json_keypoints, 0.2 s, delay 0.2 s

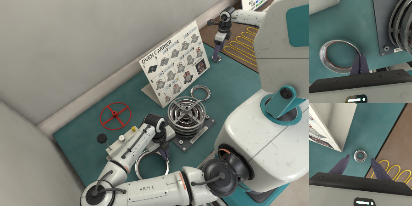R 580 -399 52, 0 0 -100, 37 -93 0, 84. L 266 260 35, -20 0 -98, -3 -100 1, 3. Base. Camera 31 403 895, 49 -27 -83, -58 -81 -8
{"right": {"points": [580.0, -398.3, 171.8, 560.4, -350.3, 51.7, 599.4, -446.9, 51.9]}, "left": {"points": [290.3, 260.0, 152.3, 265.6, 248.0, 34.9, 266.3, 271.0, 34.6]}, "base": [0.0, 0.0, 0.000]}

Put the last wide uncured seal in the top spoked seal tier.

{"right": {"points": [579.8, -398.6, 171.9, 560.2, -350.6, 51.8, 599.2, -447.2, 52.0]}, "left": {"points": [291.9, 222.8, 230.4, 266.0, 216.5, 112.9, 269.0, 236.3, 112.9]}, "base": [-0.2, 0.0, 0.000]}
